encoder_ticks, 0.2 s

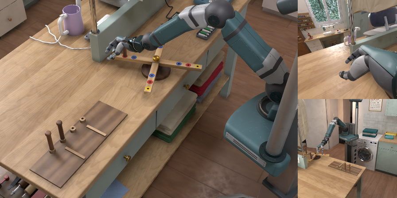R joints -17 46 90 -13 62, 755 253 200, 34 66 -67, 89 -46 0, 20, tips 15 23 124, 15 71 125, 6 43 74. Torso joints 766. Camera -441 1053 1358, 53 -46 -71, -65 -76 1
1853,2572,3071,1898,2748,20,15,23,124,15,71,125,6,43,74,766

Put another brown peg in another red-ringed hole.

1804,2586,3067,1890,2745,20,15,22,124,15,71,125,6,43,74,766
